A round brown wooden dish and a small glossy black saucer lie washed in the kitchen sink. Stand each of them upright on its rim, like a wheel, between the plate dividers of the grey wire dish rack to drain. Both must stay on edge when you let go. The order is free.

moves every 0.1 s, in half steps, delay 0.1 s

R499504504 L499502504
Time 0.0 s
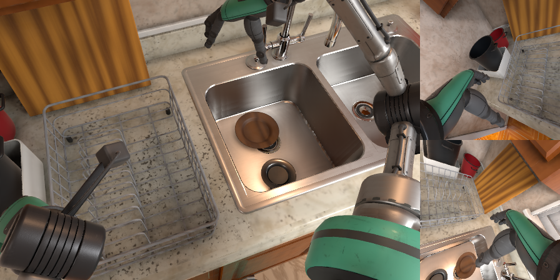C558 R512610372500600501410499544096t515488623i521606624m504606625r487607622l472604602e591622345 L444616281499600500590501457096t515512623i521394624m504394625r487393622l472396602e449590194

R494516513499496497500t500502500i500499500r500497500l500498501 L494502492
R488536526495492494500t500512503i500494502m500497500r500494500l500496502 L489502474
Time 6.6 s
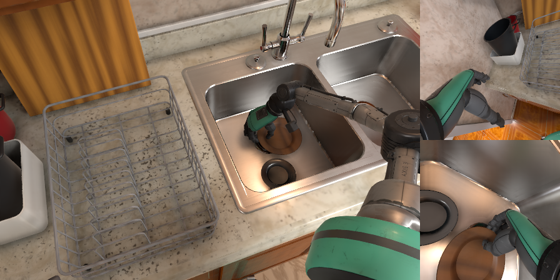C558 R541723391524597503403525493027t515526624i521566625m504569625r488571622l473573609e598638338 L436615247500600500590500457096t515512623i521394624m504394625r487393622l472396602e446596162

R494516506t500504500i500499501m500496501r500495500l500496500
Rt500501500i500502500m500501500l500497500
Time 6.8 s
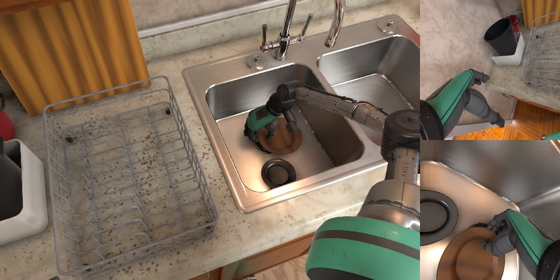C558 R541723391524597503403524493026t515526624i521566625m504568625r488568622l473570609e598638338 L436615247500600500590500457096t515512623i521394624m504394625r487393622l472396602e446596162

Rt501510497i500497499m500498499
Rt502519494i500491498m500496498
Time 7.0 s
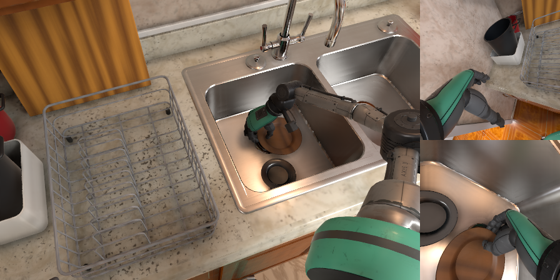C558 R541723391524597503403524492023t515528624i521565625m504567625r488566622l473568609e598638339 L436615247500600500590500457096t515512623i521394624m504394625r487393622l472396602e446596162

Rt502525491i499488497m500493498r500497500l500497500
R496514505t502524490i499487496m500493498r500496500l500496500
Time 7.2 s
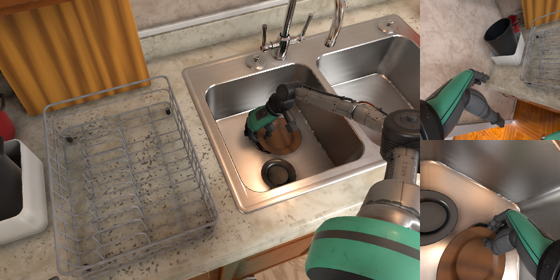C558 R541723391524597503403525492012t516537622i521562624m504564624r488565622l473567609e598638339 L436615247500600500590500457096t515512623i521394624m504394625r487393622l472396602e446596162

R498514506i499486495
Rt503520491i500483494m500495499r500496500l500497500
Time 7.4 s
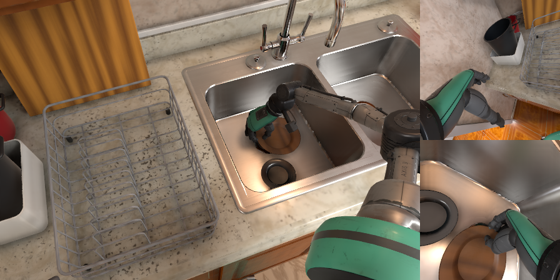C558 R541723391525597503403525493006t516541621i520562624m504561623r488563622l473564609e598638339 L436615247500600500590500457096t515512623i521394624m504394625r487393622l472396602e446596162

Rt503519492i500482494r500495498
Rt503519491i499481493m500495498r500494498
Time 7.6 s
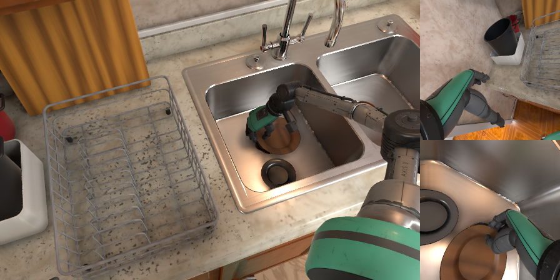C558 R541723391525597503404525493005t516542620i521562624m504560623r488562622l473563609e598638339 L436615247500600500590500457096t515512623i521394624m504394625r487393622l472396602e446596162

Rt503521491
Rt503522490i499480492
R496508505
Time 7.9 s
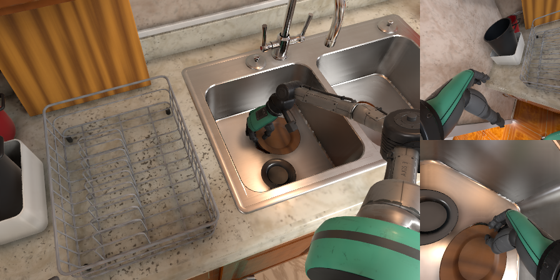C558 R541723391525597503404526493005t516541620i521562624m504560623r487561621l473562609e598638339 L436615247500600500590500457096t515512623i521394624m504394625r487393622l472396602e446596162

R498502506
R500492506
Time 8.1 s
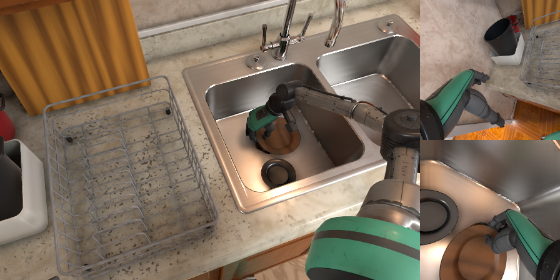C558 R541722391526597503404526493004t516542621i522562624m504560623r487560621l473562609e598638339 L436615247500600500590500457096t515512623i521394624m504394625r487393622l472396602e446596162

R502482507
R506468506
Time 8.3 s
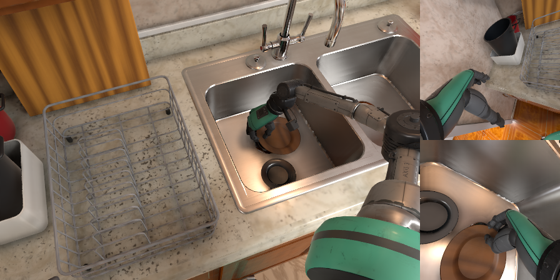C558 R542721391525597503404526492003t517542621i523560624m504559623r487559621l473562609e599638338 L436615247500600500590500457096t515512623i521394624m504394625r487393622l472396602e446596162

R508456507t502524489i497482494m500493498r501497499l500497500
R512442508e538520466
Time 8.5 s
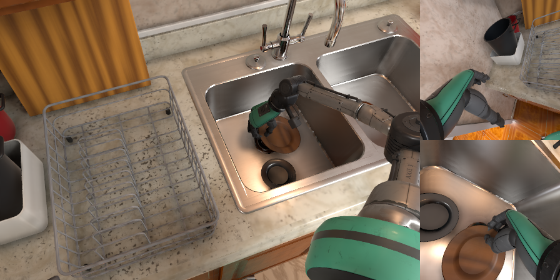C558 R543717391525597502404525492001t517542621i522557623m504559623r487559621l473562609e601638337 L436615247500600500590500457096t515512623i521394624m504394625r487393622l472396602e446596162

R515436507
R513436506t503523489i500481492m501492497r500498499l500498500
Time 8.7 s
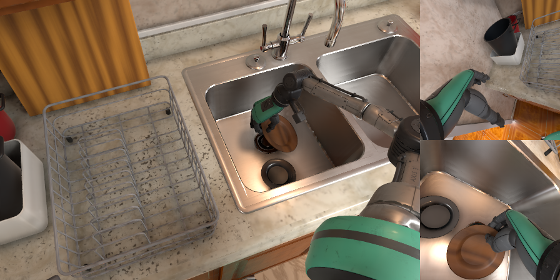C558 R544710391525597502403525492000t516544621i520557624m504558623r488558621l472560609e604639334 L436615247500600500590500457096t515512623i521394624m504394625r487393622l472396602e446596162

R511440505
R506452506t503525487i498481492m501492497r500499500l500498500e517518478
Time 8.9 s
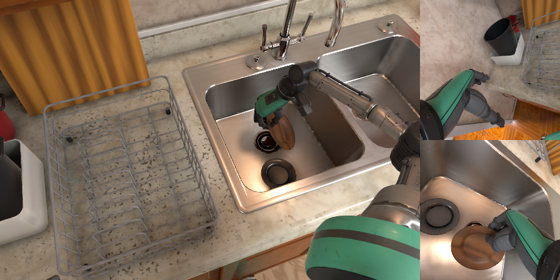C558 R546703391524597503403524492000t516544621i521557624m504557623r488557620l473559609e606640332 L436615247500600500590500457096t515512623i521394624m504394625r487393622l472396602e446596162

R505468506t503528485
R500486506m500491496l500498500
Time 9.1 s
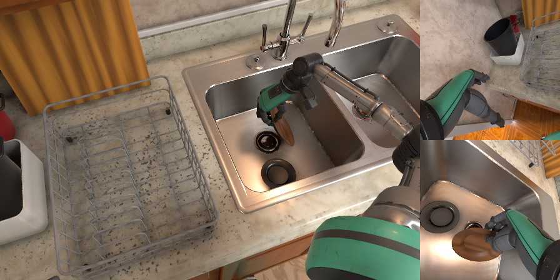C558 R547697391524597502403524492000t516542622i526554624m505557624r488558621l472558609e606641332 L436615247500600500590500457096t515512623i521394624m504394625r487393622l472396602e446596161

hold
Rt506528485i498481491m500491496l500498499
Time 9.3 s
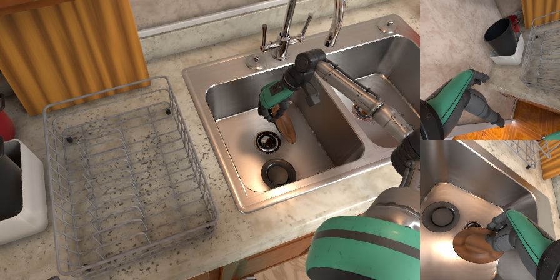C558 R548695391524597502403524492000t514543622i521555624m504557624r488557621l472557609e606642331 L436615247500600500590500457096t515512623i521394624m504394625r487393622l472396602e446596161

hold
R495500503
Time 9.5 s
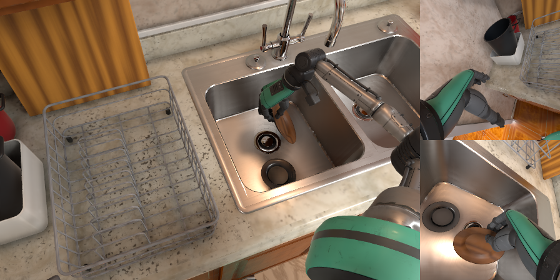C558 R548695392524597502403525492000t514543622i522555624m504557624r488557621l472556609e606642331 L436615247500600500590500457096t515512623i521394624m504394625r487393622l472396602e446596161

R489482501503506499500
R479458500505516497500
